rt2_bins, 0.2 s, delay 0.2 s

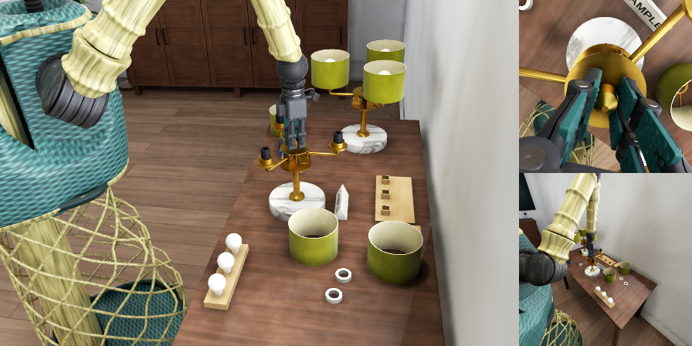R 629 -265 239, 0 0 -100, -25 -97 1, 21. Base. Camera 0 -1370 937, 35 77 -53, 89 -46 -7

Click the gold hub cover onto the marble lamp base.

0 128 128 123 128 128 128 235 128 128 128
